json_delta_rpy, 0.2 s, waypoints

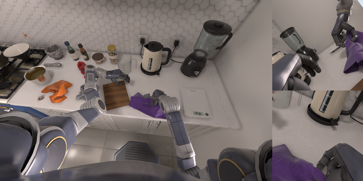R 433 -70 474, 4 27 -96, 99 -14 0, 6, tips 19 27 108, 20 52 110, 6 45 63, -10 42 56, -22 42 51. L 543 136 499, 4 -61 -79, -6 79 -61, 60, tips 15 -9 124, 24 -84 125, 6 -84 125, -10 -40 66, -21 -39 59. Base. Head 6 57. Camera 103 7 1095, 54 5 -84, 10 -100 0

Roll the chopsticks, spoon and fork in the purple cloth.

{"right": {"position": {"x": 0.5, "y": 0.9, "z": -0.5}, "rotation": {"roll": 4.8, "pitch": -0.7, "yaw": 0.1}, "grip": 0.00, "thumb": {"thumb_x": -0.5, "thumb_y": 4.3, "thumb_z": -3.5}, "index": {"index_x": 1.7, "index_y": -10.1, "index_z": -6.6}, "middle": {"middle_x": 0.0, "middle_y": 0.1, "middle_z": 0.0}, "ring": {"ring_x": -0.2, "ring_y": 0.2, "ring_z": -0.1}, "little": {"little_x": 0.4, "little_y": 0.0, "little_z": -0.2}}, "left": {"position": {"x": -0.1, "y": 0.1, "z": 0.2}, "thumb": {"thumb_x": -0.1, "thumb_y": -0.3, "thumb_z": 0.0}, "index": {"index_x": 0.0, "index_y": 0.6, "index_z": 0.0}, "middle": {"middle_x": 0.0, "middle_y": 0.1, "middle_z": 0.0}, "ring": {"ring_x": -0.3, "ring_y": -0.1, "ring_z": -0.1}, "little": {"little_x": 0.1, "little_y": -0.4, "little_z": -0.1}}}
